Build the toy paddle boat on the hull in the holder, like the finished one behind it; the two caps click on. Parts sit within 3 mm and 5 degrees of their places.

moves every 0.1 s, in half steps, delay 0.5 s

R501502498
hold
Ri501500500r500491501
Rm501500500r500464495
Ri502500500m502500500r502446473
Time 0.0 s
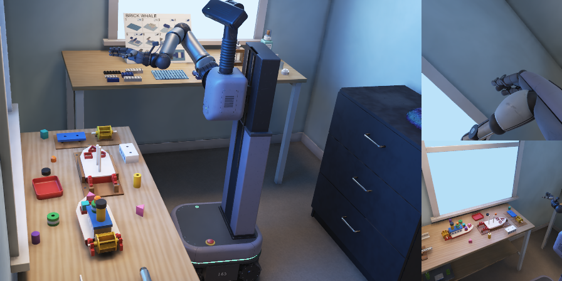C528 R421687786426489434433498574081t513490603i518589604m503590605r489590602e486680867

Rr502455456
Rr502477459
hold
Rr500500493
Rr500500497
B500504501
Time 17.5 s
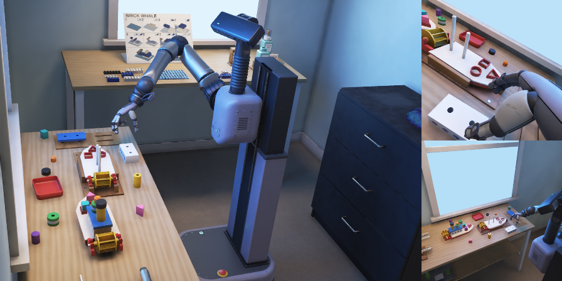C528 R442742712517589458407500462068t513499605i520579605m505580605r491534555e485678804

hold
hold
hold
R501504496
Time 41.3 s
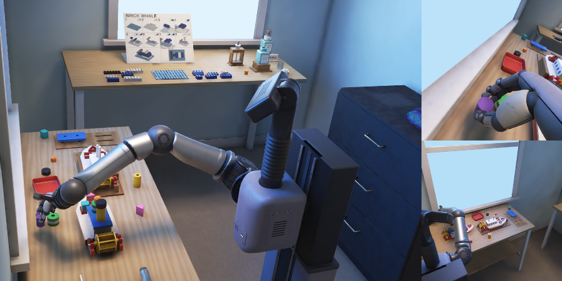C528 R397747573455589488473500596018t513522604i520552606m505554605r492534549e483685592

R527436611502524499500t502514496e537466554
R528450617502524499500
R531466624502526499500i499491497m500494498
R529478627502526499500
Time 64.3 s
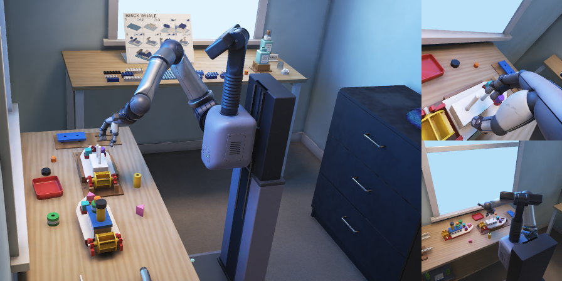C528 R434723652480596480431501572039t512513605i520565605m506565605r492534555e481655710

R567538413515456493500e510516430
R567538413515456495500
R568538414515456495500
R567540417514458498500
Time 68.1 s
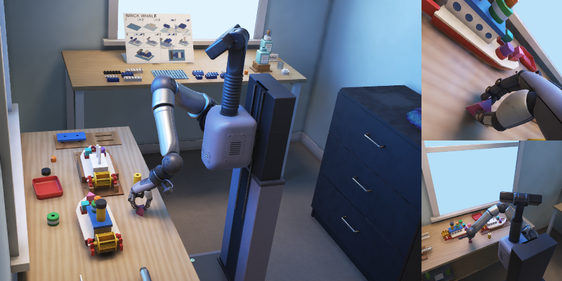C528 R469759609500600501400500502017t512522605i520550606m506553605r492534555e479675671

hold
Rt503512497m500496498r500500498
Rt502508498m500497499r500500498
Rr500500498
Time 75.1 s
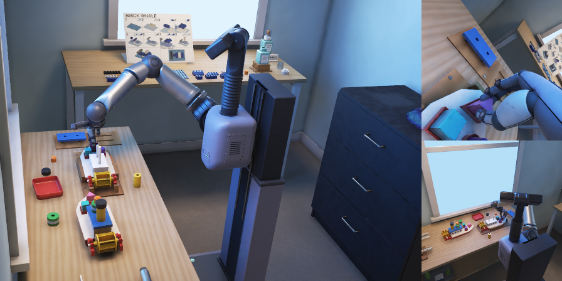C528 R412748693506600501470501595012t512525604i521547605m505552605r492536547e463676723

R501518498
R501516498
hold
R502508499
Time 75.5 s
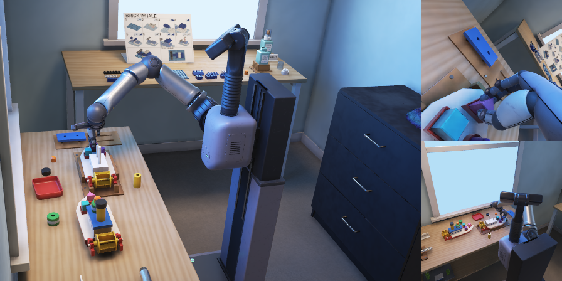C528 R412749693505600501470500595010t511526604i520547606m505551605r492536547e463676722

R502502499t503515495i498490496m500492496
R502500499t501505499i499497499m500497499
R502498499t500499500i500501500m500501500
Rt500498500i500502500m500502500
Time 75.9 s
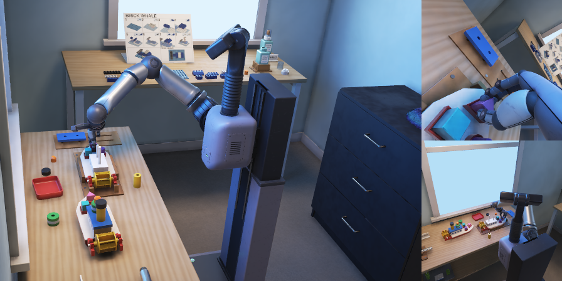C528 R412750693505600501470500595010t511526604i520547606m504551605r492536547e462676722

Rt500497500i500503500m500504500
Rt500496500i500504500m500504500
Rt501493500i501514499m501509500r500499504
Rt501496500i500514498m501508500
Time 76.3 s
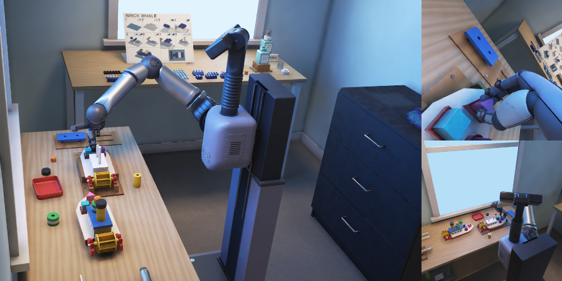C528 R412750693506600501470500595011t511525604i520547606m504551605r492536547e462676722

Ri499509499m501504500r500499504
Ri499502500r500499504
Rr500499504
R500488500r500499504
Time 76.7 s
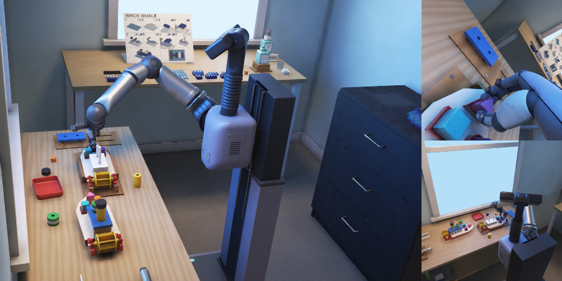C528 R412749693506600501470501595018t511522604i520551606m504555605r492536547e462676722

R499466502501500502500i500499500
R489452520500498506500t501491500i500508500m500509500
R474452546497498511500t501482500i500517500m500517500
R458474575495498518500t500480500i500520500m500520500
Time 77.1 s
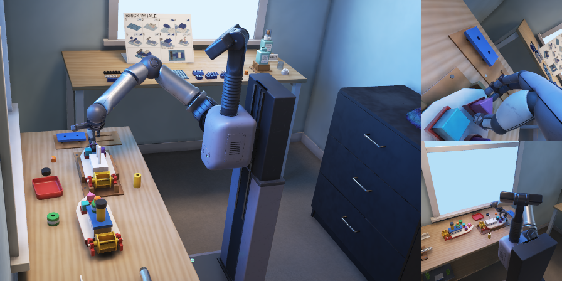C528 R412749693506600501470501595031t512518604i520563605m505561605r492535551e462676722

R445502594492498523500t500485500i500514500
R440524604493496525500
R436536605494496527500
R439536600493496525500
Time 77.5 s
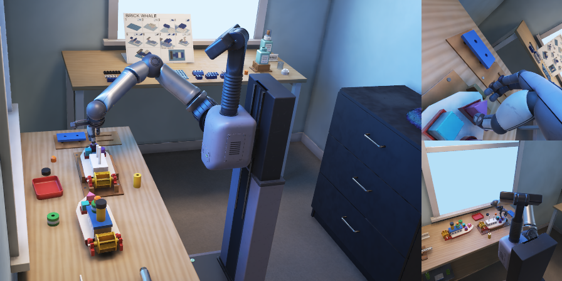C528 R411745694505600501470500595032t512517604i520562605m505562605r492534555e464675723

R445536594493496525500
R455530579494498521500
R464524561496498516500
R476514539497498511500
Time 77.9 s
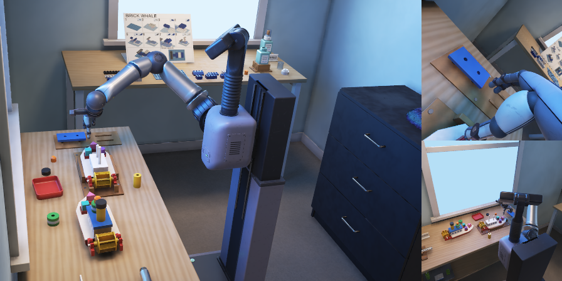C528 R403743708494600497469500595072t512497604i520582605m505581605r492534555e467675734

R489508518
hold
hold
hold
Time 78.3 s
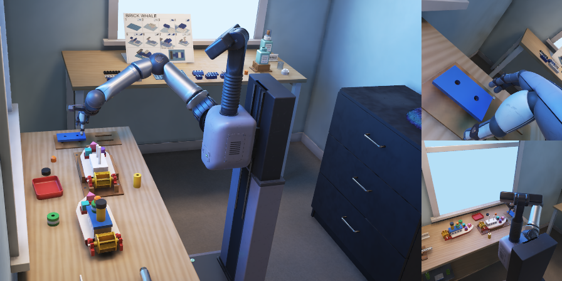C528 R393749724480598493467500594073t513496604i520582605m505582605r492534555e468680744

R497518497500502500500
R494534495t500501500m500499500
R490546495499502498500t500507501i500497500m500496500
R490544495t500504500
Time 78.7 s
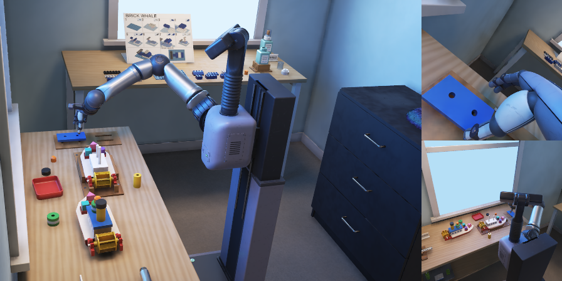C528 R389751729475597491466500594073t513496604i520582605m505582605r492534555e469682747

R493540496t500505500i500495500m500495500
R494532495i500496500m500495501
R497522497t500504500i500496500m500495500
Rt500504500i500496500m500495500
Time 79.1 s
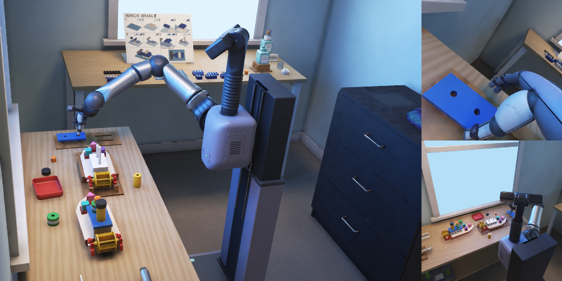C528 R389754729475597492466500594072t513497604i520582605m505582605r492534555e468683746

Rt500504500i500496500m500495500
Rt500499500i500496500m500499500
Ri500495500
Rt500505500i500498500m500498500
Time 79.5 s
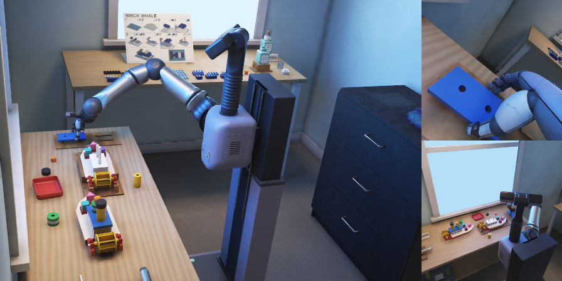C528 R387760728476597491467500594061t513502605i520577605m505576605r492534555e465686744

Rt501519499i500494500m500492499r500500498
Rt502530496i499490499m500487497
Rt502531495i499487499m500486497r500500497
Rt502530495i499485499m500484497
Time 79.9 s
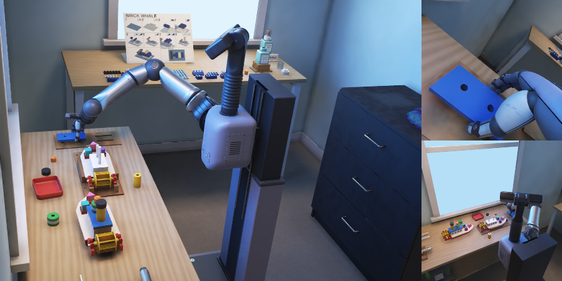C528 R387761728476597491467500594057t513503605i520573605m505573605r492534555e465686743

R503488495500498500500r500500498
R505466490500494500500r500500498
R514438477500484500500r500500498
R524418461500472500500
